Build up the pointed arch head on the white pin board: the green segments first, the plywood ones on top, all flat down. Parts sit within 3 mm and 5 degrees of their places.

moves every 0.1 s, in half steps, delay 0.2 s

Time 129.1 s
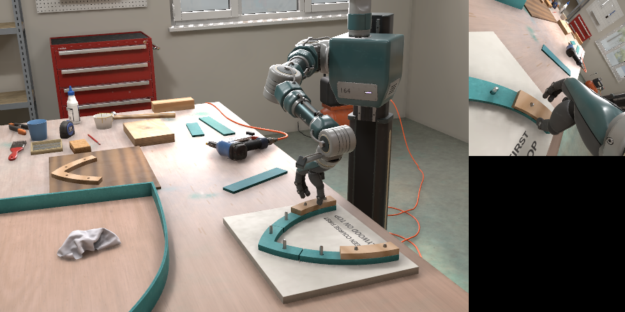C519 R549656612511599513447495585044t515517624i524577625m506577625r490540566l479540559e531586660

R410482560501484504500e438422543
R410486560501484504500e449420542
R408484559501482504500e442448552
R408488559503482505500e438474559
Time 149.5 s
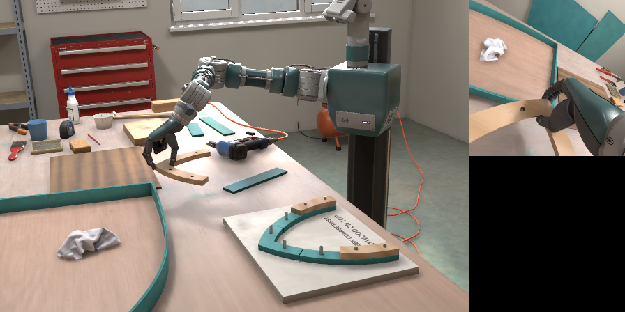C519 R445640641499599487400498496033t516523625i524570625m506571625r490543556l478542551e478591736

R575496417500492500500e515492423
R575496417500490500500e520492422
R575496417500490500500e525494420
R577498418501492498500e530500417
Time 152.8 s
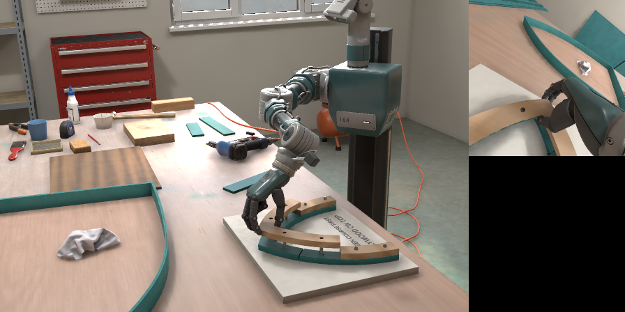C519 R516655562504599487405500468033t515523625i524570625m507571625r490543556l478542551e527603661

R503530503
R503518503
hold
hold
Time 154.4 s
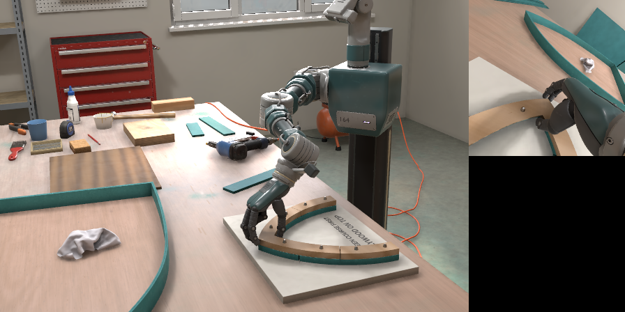C519 R516660562504599487405500468046t516516625i524577626m507577625r490542559l478540553e527607661

Rl500499504
Rr500500502l500500502
Rr500500502
R501494502t500498500i500502500m500503500
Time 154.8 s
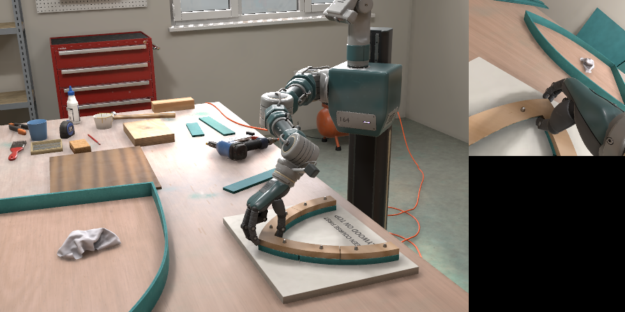C519 R516660562504599487405500468044t515517625i523577626m507576625r490540564l478539559e527607661

R503474505t500492500i500507500m500508500
R504450507t500487500i500513500m500513500
R509428526t500484500i500516500m500516500
R516422548t500483500i500517500m500517500e448448529
R520424568t500483498i500515499m500517500
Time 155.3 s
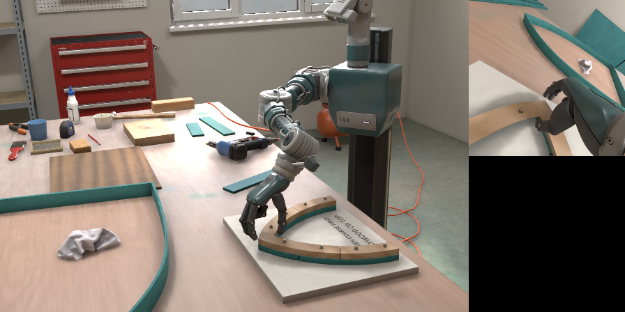C519 R516655563504599487405500469059t515510625i523584626m507584625r490540566l478539560e526604662

R523430579501500498500i500509498
R525434580
R523438575
R521450560
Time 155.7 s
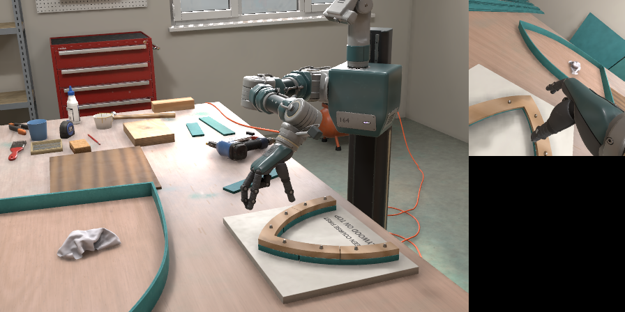C519 R519639575504599486405499469096t515490624i523603625m507605626r490540566l478539560e513594670

R517464544
R510482524
R504492509
hold
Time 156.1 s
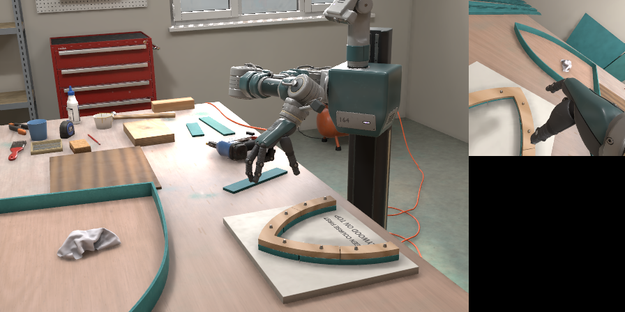C519 R522629588504599486405500468096t515488623i523602626m507606626r490540566l478539560e505589678

hold
hold
hold
R504500499
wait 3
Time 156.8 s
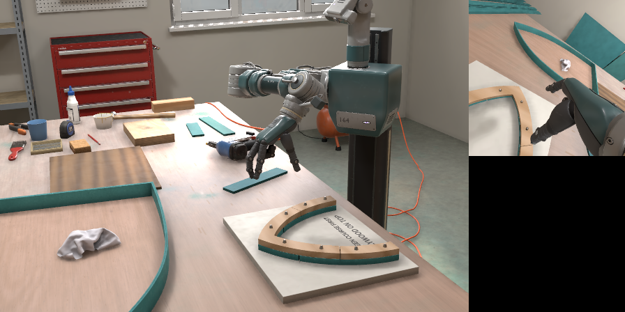C519 R522628589504599487405500468096t515488623i523602626m507606626r490540566l478539560e505588678

E502500
E518500
E548500
E582500
E607500
E614500
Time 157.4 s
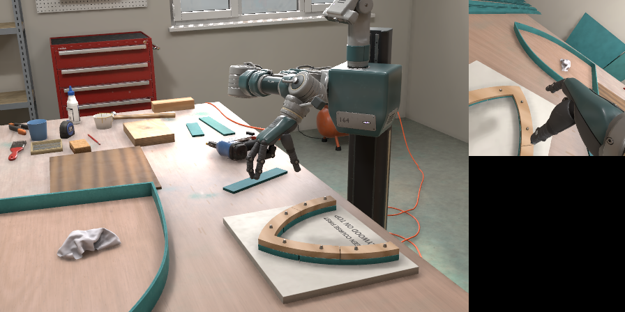C519 R523628589504599487405500468096t515488623i523602626m507606626r490540566l478539560e505588678

E601500
E570500
hold
R503498500
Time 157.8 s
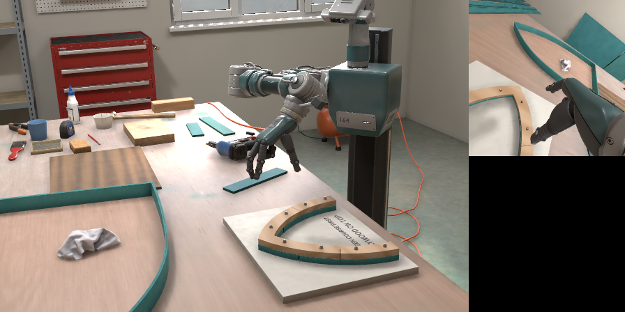C519 R523628589504599487405500468096t515488623i523602626m507606626r490540566l478539560e505588678

hold
hold
hold
hold
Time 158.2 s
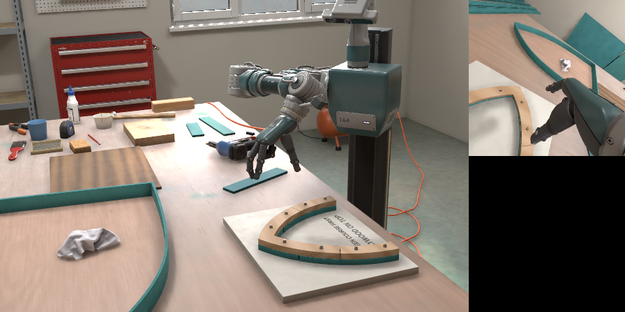C519 R523628589504599487405500468096t515488623i523602626m507606626r490540566l478539560e505588678

hold
hold
hold
hold
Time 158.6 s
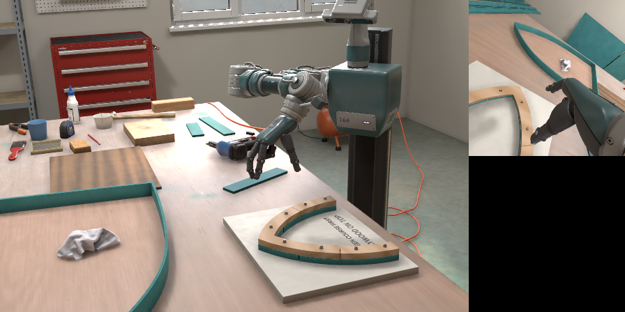C519 R523628589504599487405500468096t515488623i523602626m507606626r490540566l478539560e505588678

hold
hold
hold
hold
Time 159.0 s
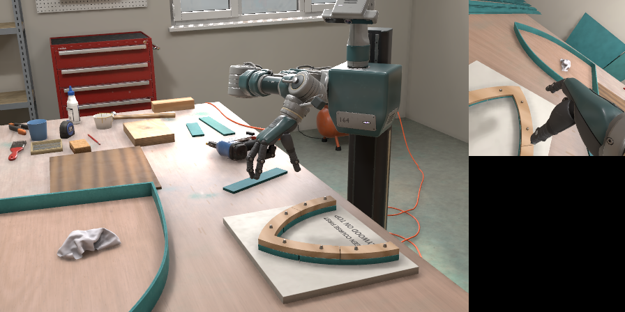C519 R523628589504599487405500468096t515488623i523602626m507606626r490540566l478539560e505588678

done
